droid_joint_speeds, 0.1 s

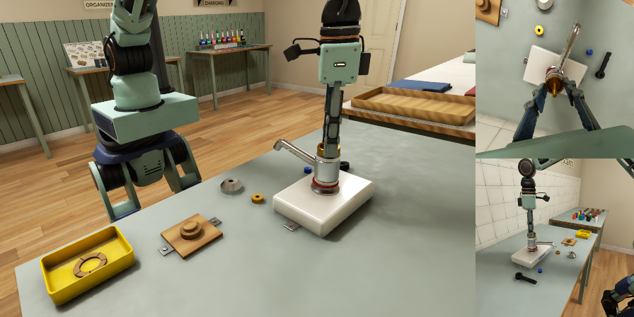R joints 2 42 28 79 -20 64 -7, 589 155 151, 0 0 -100, -59 81 0, 42. Torso joints 385. Base. Camera 862 -307 374, -70 57 -44, 65 75 -6

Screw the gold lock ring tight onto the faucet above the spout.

[-0.28, -0.08, -0.46, 0.00, 0.33, -0.07, 1.73, 0.76, 0.000, 0.000, 0.000, 0.00]
